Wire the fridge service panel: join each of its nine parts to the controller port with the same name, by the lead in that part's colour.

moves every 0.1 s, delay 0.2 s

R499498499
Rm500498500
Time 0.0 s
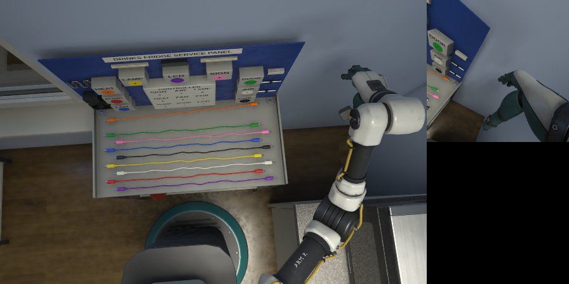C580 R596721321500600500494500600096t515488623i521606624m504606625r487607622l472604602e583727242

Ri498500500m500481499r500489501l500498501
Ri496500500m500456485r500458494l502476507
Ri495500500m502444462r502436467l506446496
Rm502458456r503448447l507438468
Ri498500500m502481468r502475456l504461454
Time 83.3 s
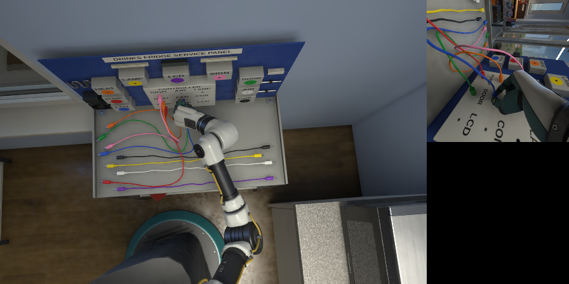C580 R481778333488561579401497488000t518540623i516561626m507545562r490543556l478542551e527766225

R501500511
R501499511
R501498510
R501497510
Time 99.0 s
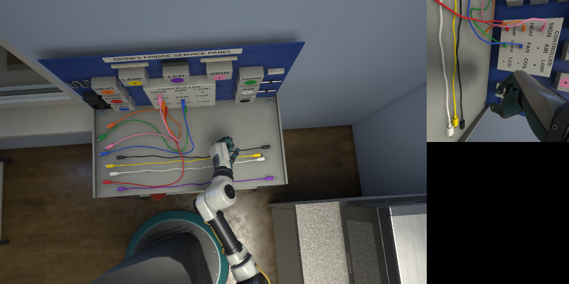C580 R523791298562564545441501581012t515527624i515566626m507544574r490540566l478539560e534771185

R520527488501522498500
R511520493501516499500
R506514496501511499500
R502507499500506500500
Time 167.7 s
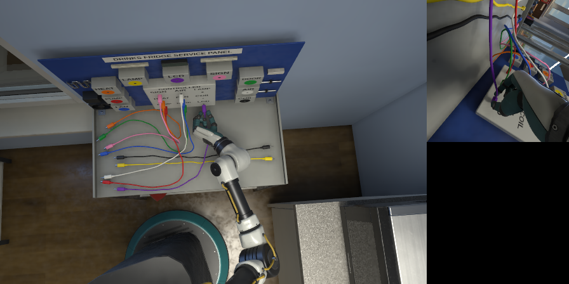C580 R497796330497529596401512494008t513530624i515561625m506544571r490540563l478540556e538767208

Rt500502500r500500502l501500501
R499499499t500502501m500500502l501500501
hold
Rt500501500i500499500
hold
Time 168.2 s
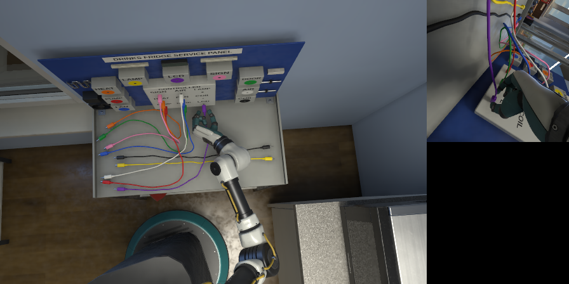C580 R497796330497529596401512494011t515528625i515565625m507544574r490540565l479540559e538767209

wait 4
R500499499t500504500i500496500
hold
Rt500504500i500496500
Rt500504500i500496500
Rt500504500i501496500
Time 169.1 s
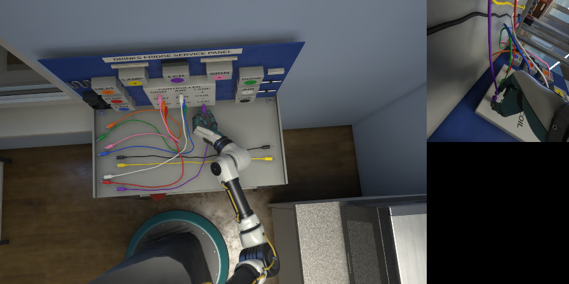C580 R497796330497529596401512494006t515532624i515562625m507544574r490540566l479540559e538767208

Rt500504500i501496500
Rt500503499i500497499
Rt502519492i503481492m500499498r500500499l500500499
Rt504534483i506467482m500500497r500500497l500500497
Rt506540477i509462476
Rm500500497r500500497
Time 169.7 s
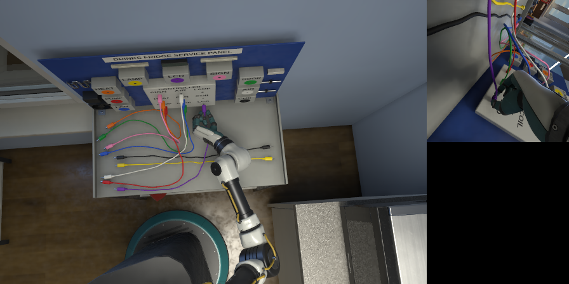C580 R497796330497529596401512494001t515535624i516558625m507544574r490540565l479540559e538767208

Rt505533481i507467479m500500497r500500497l501501498
R499499503t506533481i508466478m500500497l501501498
Rt506533480i508465477m500500497r500500497l501501498
Rt506534480m500500497r500500497l500500498
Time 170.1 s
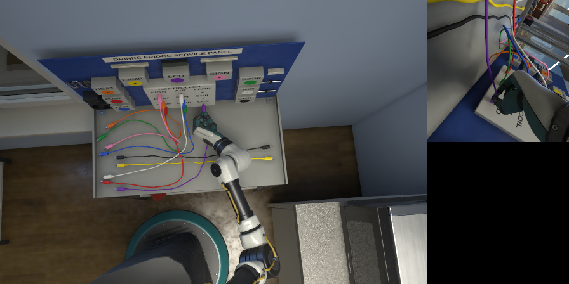C580 R497796329497529596401512493000t514543621i517553624m507544570r490540562l479540556e538767208

Ri508464476m500500497l500500498
hold
Rt507534479m500500497r499501498l500501498
R499499505
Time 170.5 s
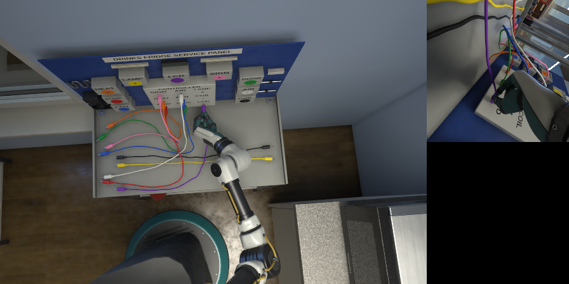C580 R497796329497529596401512493000t514544622i517554624m507544566r491540558l479540553e538766208

R499499507
R498498509i508462475m500501499r500502499
R498498511
R499498513500500502500
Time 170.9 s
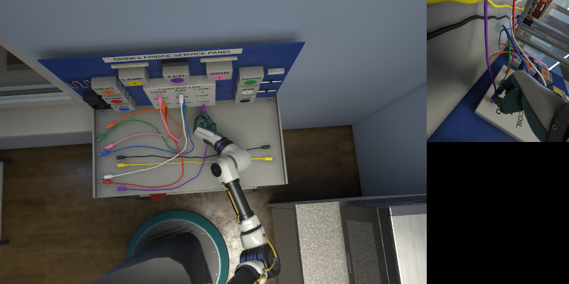C580 R497796329497529596401512493000t513544621i517554624m507544563r490541557l478541551e538766208

R499498515500500506500
R499498516501501501500
R498498516502501492500
R498498516502501494500
